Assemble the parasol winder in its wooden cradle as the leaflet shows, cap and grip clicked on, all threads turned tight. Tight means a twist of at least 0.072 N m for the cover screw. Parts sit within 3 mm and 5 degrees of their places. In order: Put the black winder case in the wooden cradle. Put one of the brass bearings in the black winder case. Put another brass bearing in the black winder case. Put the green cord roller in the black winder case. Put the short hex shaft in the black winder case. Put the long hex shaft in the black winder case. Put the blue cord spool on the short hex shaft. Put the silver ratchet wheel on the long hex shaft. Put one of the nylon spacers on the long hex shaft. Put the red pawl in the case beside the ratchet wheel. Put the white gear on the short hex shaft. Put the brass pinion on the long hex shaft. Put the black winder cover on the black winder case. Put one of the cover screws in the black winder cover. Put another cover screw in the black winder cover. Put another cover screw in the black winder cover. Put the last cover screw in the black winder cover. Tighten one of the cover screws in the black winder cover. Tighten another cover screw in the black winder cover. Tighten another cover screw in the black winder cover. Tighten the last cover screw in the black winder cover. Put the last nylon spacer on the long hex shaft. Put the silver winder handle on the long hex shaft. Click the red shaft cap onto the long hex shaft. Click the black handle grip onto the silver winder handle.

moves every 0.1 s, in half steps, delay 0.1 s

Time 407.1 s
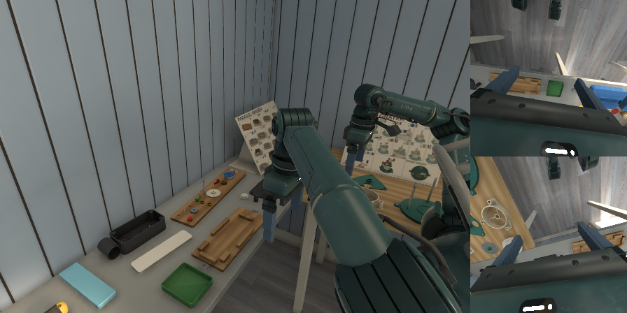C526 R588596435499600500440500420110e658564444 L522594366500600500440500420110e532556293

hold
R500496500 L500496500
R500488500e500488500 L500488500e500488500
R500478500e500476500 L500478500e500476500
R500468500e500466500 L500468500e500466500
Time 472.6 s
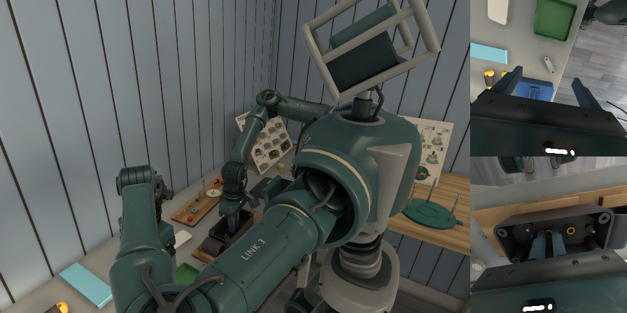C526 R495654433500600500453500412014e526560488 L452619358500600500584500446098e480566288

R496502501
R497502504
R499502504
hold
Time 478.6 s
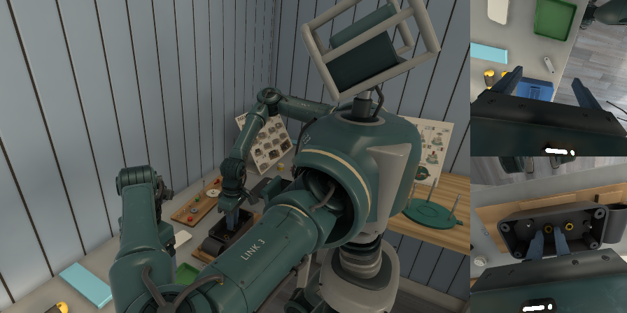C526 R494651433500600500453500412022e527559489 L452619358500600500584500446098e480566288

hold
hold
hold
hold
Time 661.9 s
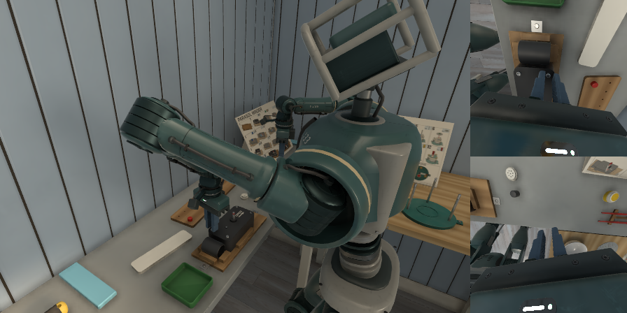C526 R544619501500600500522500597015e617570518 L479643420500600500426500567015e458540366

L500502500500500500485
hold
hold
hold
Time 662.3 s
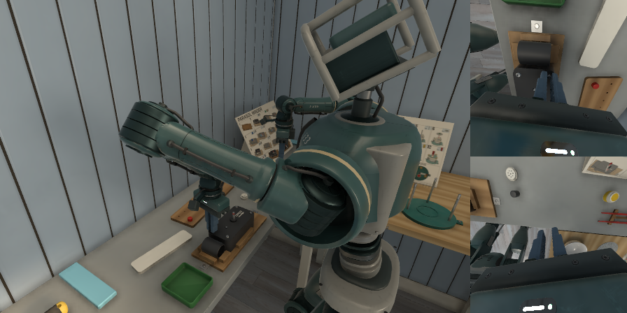C526 R544619501500600500522500597015e617570518 L479644420500600500426500567008e458541365

L500500500500508500500
L500500500500550500500e488524486
L500502500500594500500e480546474
L500502500500616500500e483544477
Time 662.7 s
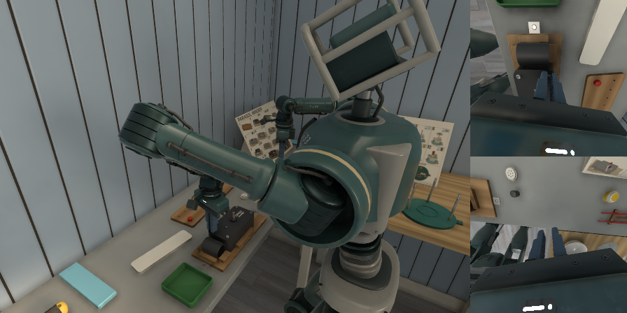C526 R544619501500600500522500597015e617570518 L479644420500600500437500577007e457543364

L500502500500620500500
L500502500500620500500
L500502500498620500500
L500502498498618500500e500500502
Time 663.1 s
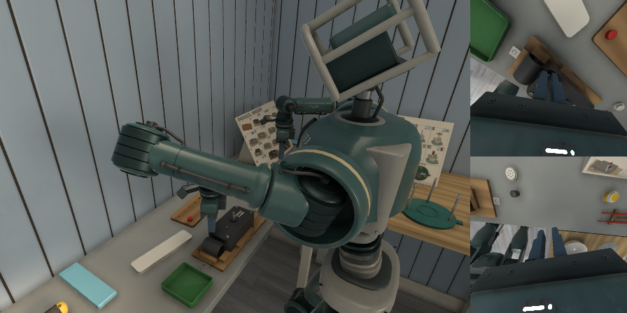C526 R544619501500600500522500597015e617570518 L479644420500600500518500598007e454549361

L500502498500618500500
L500502498500620500500
L500502500500620500500
L500502500500620500500e500502500
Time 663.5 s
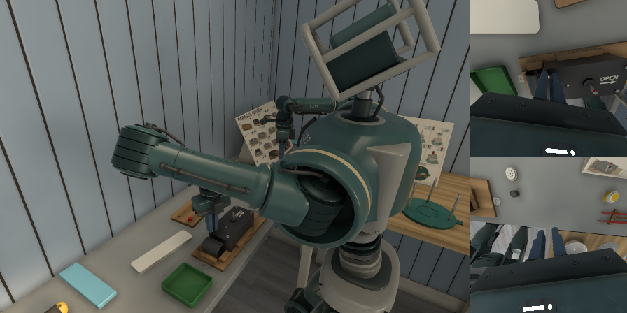C526 R544619501500600500522500597015e617570518 L479644420500600500588500548007e454550360

L500502500500620500500
L500502500498618500500
L500502500498618500500e500500502
L500502500500620500500
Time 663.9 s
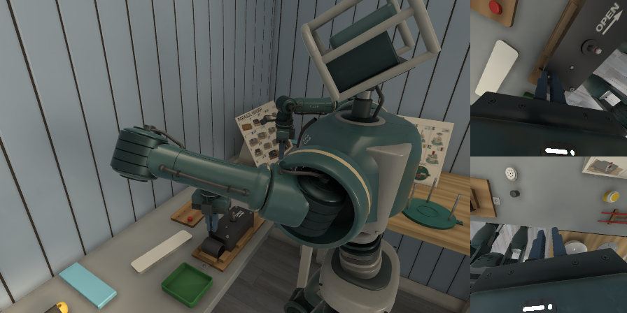C526 R544619501500600500522500597015e617570518 L480644420500600500593500463007e454551360

L498502500500620500500
L498502500500620500500
L498502500500620500500e500500500
L498502500498618500500
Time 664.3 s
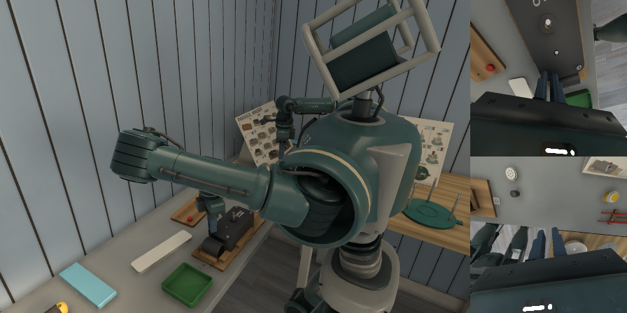C526 R544619501500600500522500597015e617570518 L480644420500600500529501404007e454552359

L498502500498618500500
L498502500500620500500
L500502500500620500500e500500500
L500502500500620500500
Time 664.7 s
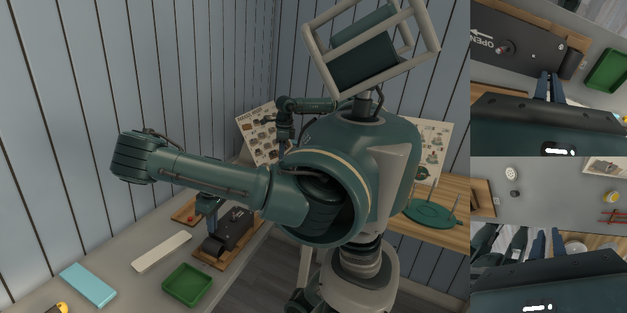C526 R544619501500600500522500597015e617570518 L480644420500600500445500416007e453552359

L500502500500620500500
L500502500500618500500e501500504
L500502500500612500500
L500502500500570500500
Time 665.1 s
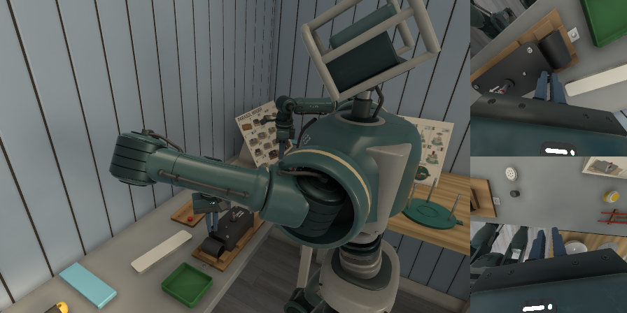C526 R544619501500600500522500597015e617570518 L479644420500600500401500489007e453552359

L500502500500526500500
hold
hold
L500502500500500500510
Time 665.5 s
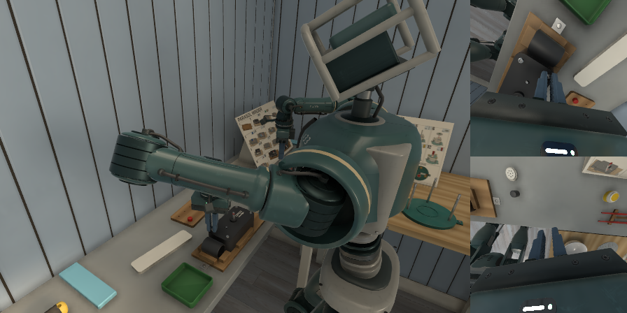C526 R544619501500600500522500597015e617570518 L479644420500600500402500521007e453552359

L500502500500500500507
L500500502
hold
L500500500500490500500
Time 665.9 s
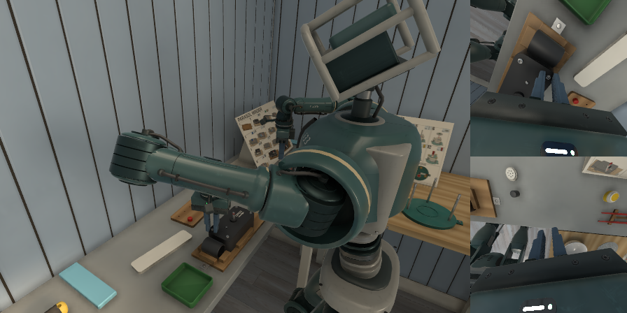C526 R544619501500600500522500597015e617570518 L479644420500600500402500521014e453552359

L500500500500450500500
L500500500500406500500
L500500500500384500500e503494507
L500500500500382500500
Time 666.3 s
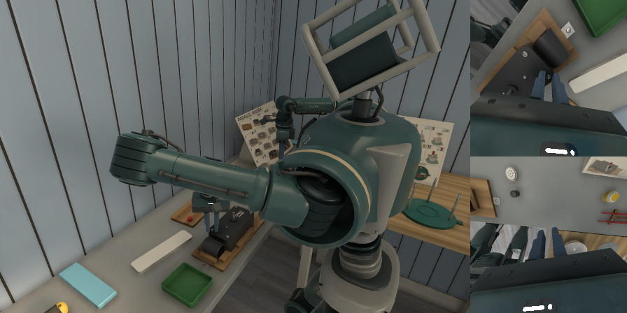C526 R544619501500600500522500597015e617570518 L479644420500600500401500486014e453553359

L500498500500380500500
L500500500500380500500
L500500500500380500500e500496500
L500500500500380500500
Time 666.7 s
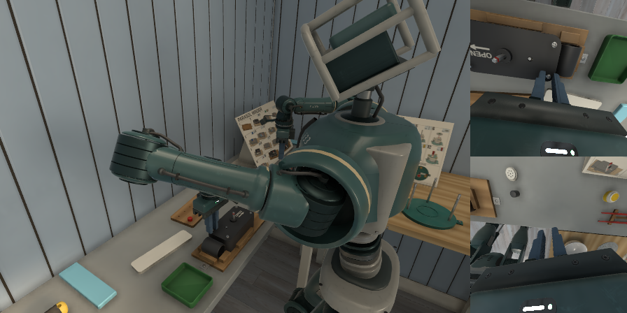C526 R544619501500600500522500597015e617570518 L479644420500600500449500414014e453552359

L500500500500380500500
L500500500500382500500e502496502
L500500500500380500500
L500500500500380502500
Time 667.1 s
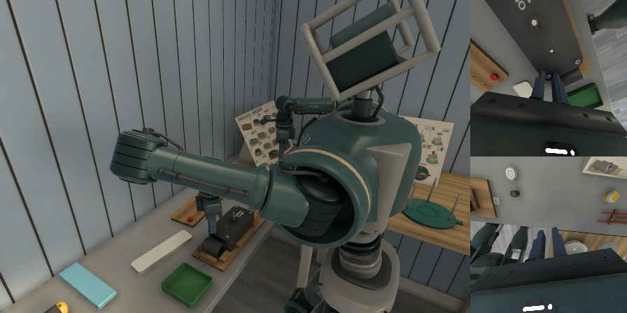C526 R544619501500600500522500597015e617570518 L479644420500600500533500406014e454552360

L500500500500380502500
L500500500500380500500e502494502
L500500500502380500500
L500500500502380500500
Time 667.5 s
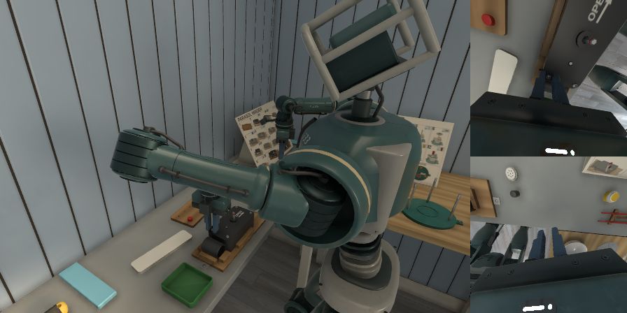C526 R544619501500600500522500597015e617570518 L479644420500600500594500467014e454551360

L500500500500380500500e500496500
L500500500500380500500
L500500502500380500500
L500500500500380500500e503496507
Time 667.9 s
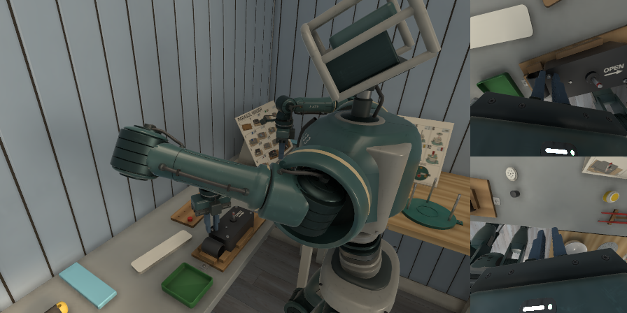C526 R544619501500600500522500597015e617570518 L479644420500600500585500552014e454550360

L500500500500380500500
L502500500500380500500
L500500500500382500500e502494502
L500500500500382500500
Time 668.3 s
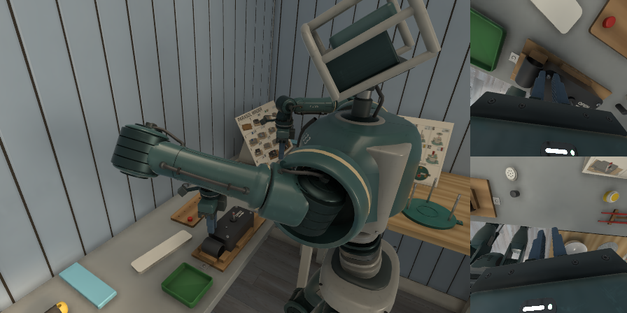C526 R544619501500600500522500597015e617570518 L480644420500600500513500599014e454550361

L500500500500380500500
L500500500500388500486
L500500500500430500500
L500500500500472500500
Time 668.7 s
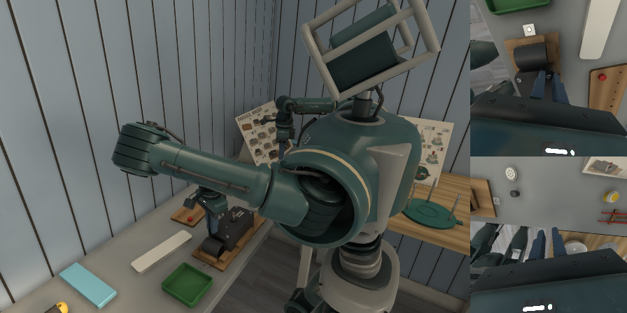C526 R544619501500600500522500597015e617570518 L479644420500600500434500575012e454549361

hold
L500500500500508500500e502494502
L500500500500550500500e502494502
L500500500500596500500
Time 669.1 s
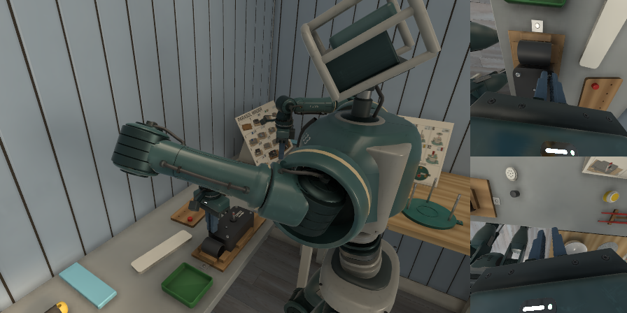C526 R544619501500600500522500597015e617570518 L479644420500600500426500567007e455549361

L500500500500616500500
L500500500500620500500
L500500500500620500500e500500500
L500500500500620500500
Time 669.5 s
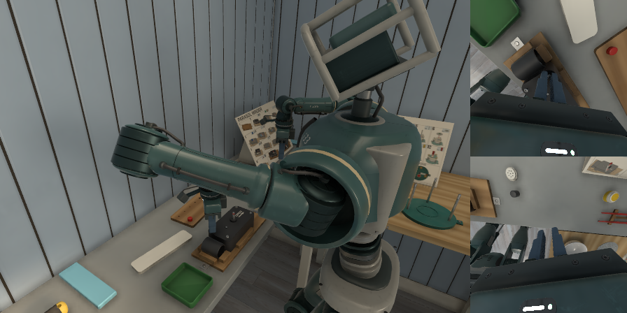C526 R544619501500600500522500597015e617570518 L479644420500600500495500600007e454550361

L500500500500620500500
L500500500500620500500
L500500500500620500500e500500500
L500500500500620500500
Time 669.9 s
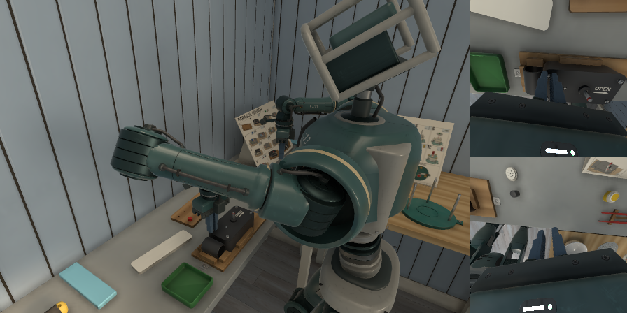C526 R544619501500600500522500597015e617570518 L479644420500600500575500567007e454551360

L500500500500622500500
L500500500500622500500e500502500
L500500500500620500500
L500500500500620500500
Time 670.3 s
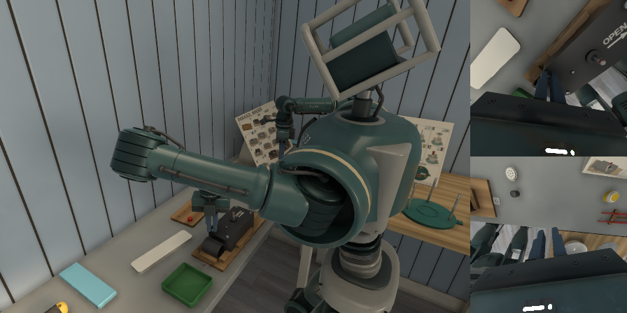C526 R544619501500600500522500597015e617570518 L479644420500600500599500484007e454551360

L500500500500620500500e500502500
L500500500500622500500
L500500500500622500500
L500500500500620500500e500500500
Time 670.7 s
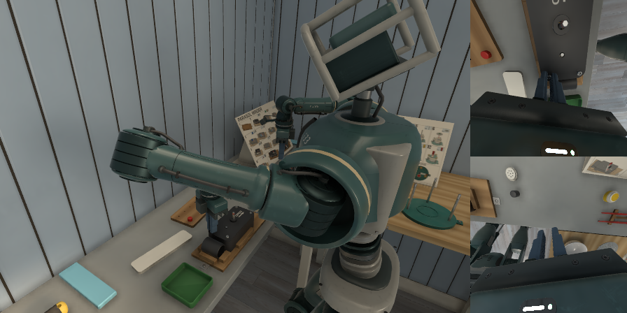C526 R544619501500600500522500597015e617570518 L479644420500600500549500413007e454551360

L500500500498620500500
L500500500498620500500
L500500500500622500500e500502500
L500500500500620500500
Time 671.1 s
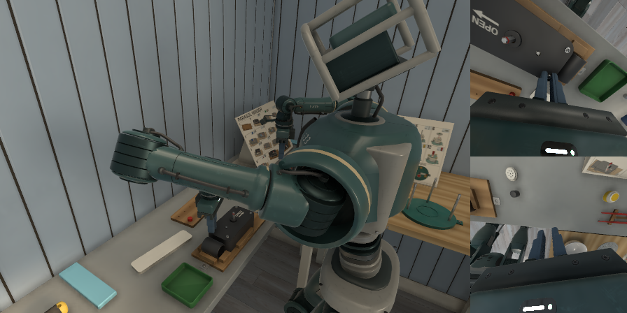C526 R544619501500600500522500597015e617570518 L479644420500600500463500407007e453552360

L500500500500620500500
L500500500500620500500e500500500
L500500500500620500500
L500500500500612500500
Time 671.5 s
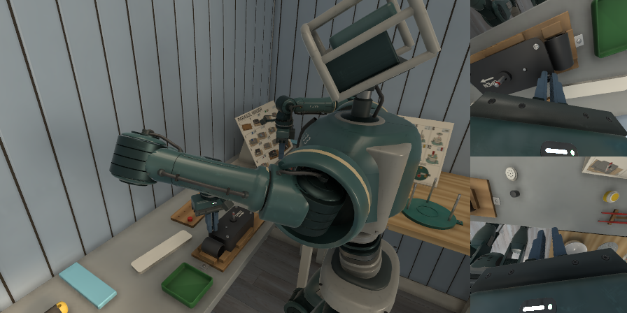C526 R544619501500600500522500597015e617570518 L479644420500600500405500470007e453552359

L500500500500572500500
hold
hold
hold
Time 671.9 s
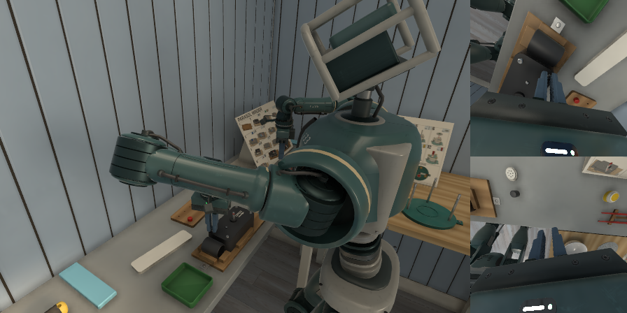C526 R544619501500600500522500597015e617570518 L479644420500600500403500523007e453553359

L500500500500500500510
L500500500500500500507
hold
hold
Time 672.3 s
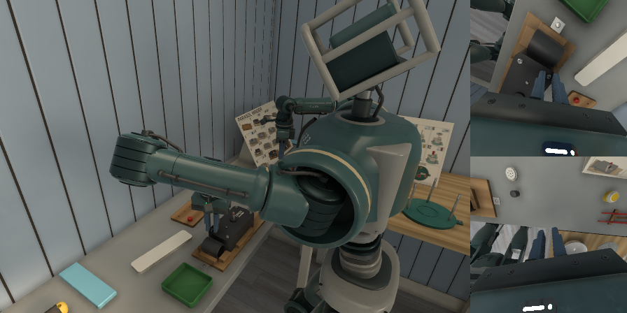C526 R544619501500600500522500597015e617570518 L479644420500600500403500523014e453553359

L500500500500474500500
L500500500500426500500e503494507
L500500500500392500500
L500500500500382500500
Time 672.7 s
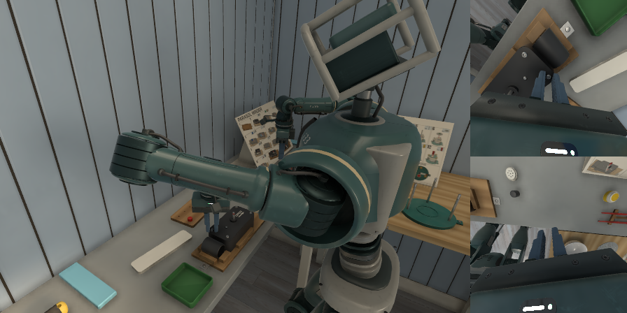C526 R544619501500600500522500597015e617570518 L479644420500600500401500488014e453552359

L500500500500380500500e500498500
L500500500500380500500
L500500500500380500500
L500500500500378500500e502494502
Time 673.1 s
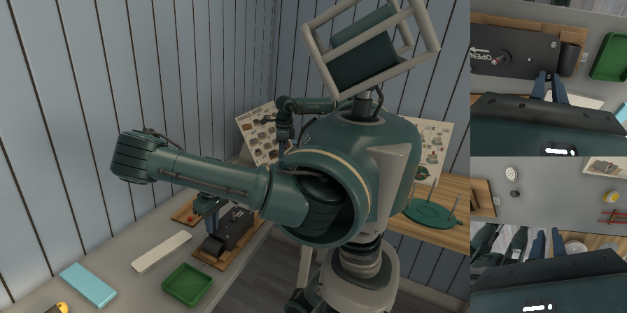C526 R544619501500600500522500597015e617570518 L479644420500600500446500416014e454552360

L500500500500378500500
L500500500500380500500
L500500500500380500500
L500500500500380500500e502496502
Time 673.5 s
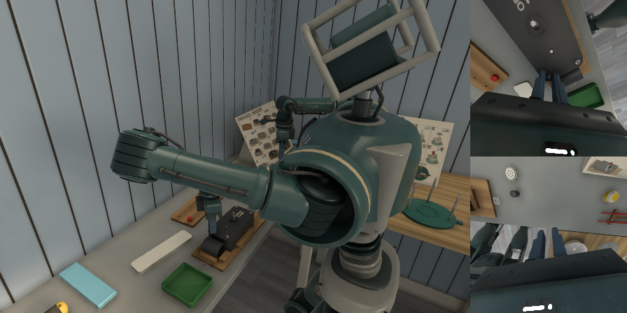C526 R544619501500600500522500597015e617570518 L479644420500600500532500405014e454552360

L500500500500380502500
L500500500500380502500
L500500500502380500500
L500500500502380500500e502494502
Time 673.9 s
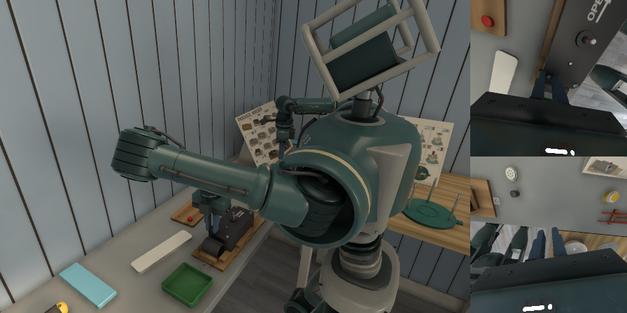C526 R544619501500600500522500597015e617570518 L479644420500600500594500465014e454551360

L500500500500378500500
L500498500500380500500
L500500500500380500500
L500500500500380500500e502492502
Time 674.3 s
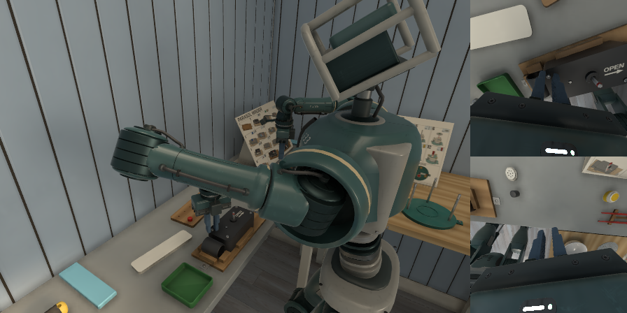C526 R544619501500600500522500597015e617570518 L479644420500600500586500551014e454551360

L500500500500380500500
L500500500500378500500
L500500500500380500500
L500500500500380500500e503496507
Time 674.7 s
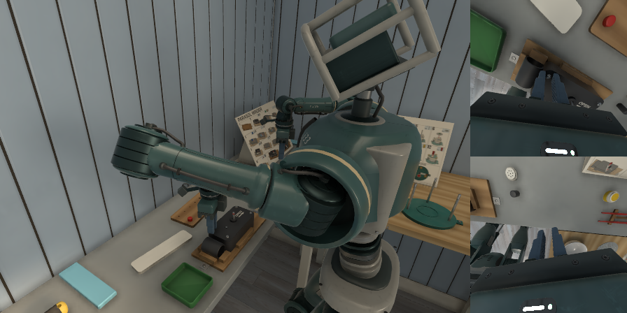C526 R544619501500600500522500597015e617570518 L479644420500600500514500599014e454550361

L500500500500378500500
R500500500 L500500500500380500500
L500500500500406500486
L500500500500454500500e503496507
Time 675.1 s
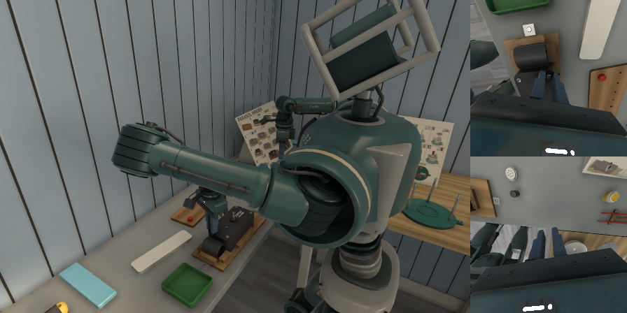C526 R544619501500600500522500597015e617570518 L479644420500600500434500575014e454549361

L500500500500488500500
hold
L500500500500526500500
L500500500500574500500
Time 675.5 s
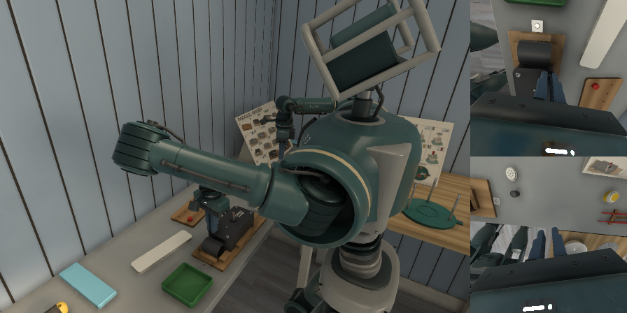C526 R544619501500600500522500597015e617570518 L480644420500600500427500568007e455549361

L500500500500608500500
L500500500500620500500e500500500
L500500500500620500500
L500500500500620500500
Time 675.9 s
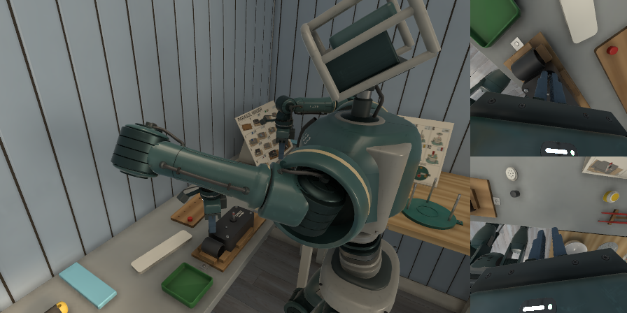C526 R544619501500600500522500597015e617570518 L479644420500600500496500600007e454550361

L500500500500620500500
L500500500500622500500e500500500
L500500500500620500500
L500500500500620500500
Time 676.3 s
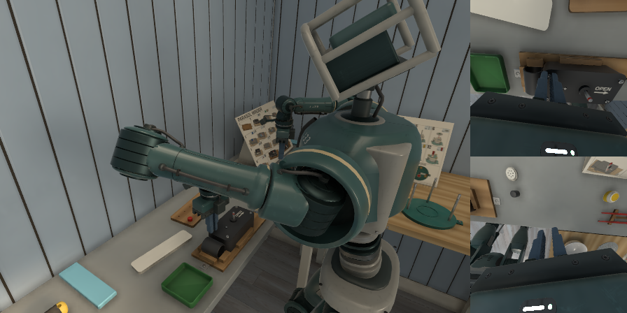C526 R544619501500600500522500597015e617570518 L479644420500600500575500566007e454550360

L500500500500620500500
L500500500500622500500e502496502
L500500500500620500500
L500500500500620500500
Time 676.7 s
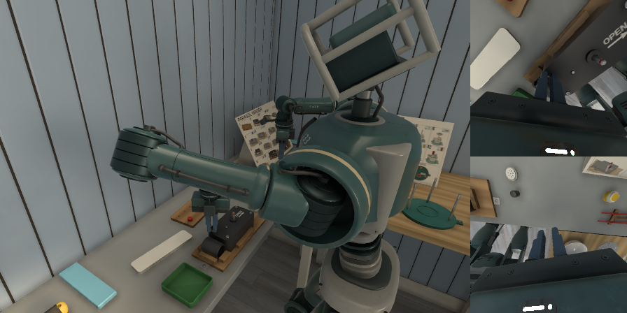C526 R544619501500600500522500597015e617570518 L479644420500600500599500483007e454551360

L500500500500620500500
L500500500500622500500e500500500
L500500500500620500500
L500500500500620500500
